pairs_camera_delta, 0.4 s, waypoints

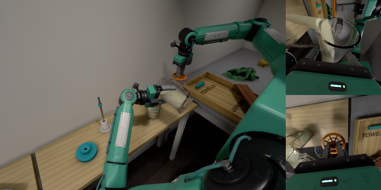R 213 -121 817, -2 77 64, 75 -41 52, 21. L 128 -1 684, 94 -9 34, 21 -65 -74, 90. Base. Camera 641, 2 -77 -64

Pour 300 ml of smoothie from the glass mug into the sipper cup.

R: position x=+0 y=+0 z=-1 rotation rx=+0.1 ry=+0.0 rz=+0.0 grip=-4 | L: position x=+0 y=-2 z=-2 rotation rx=-0.6 ry=+1.1 rz=-1.3 grip=-13 | base forward=+0 left=+0 turn_left=+0.0
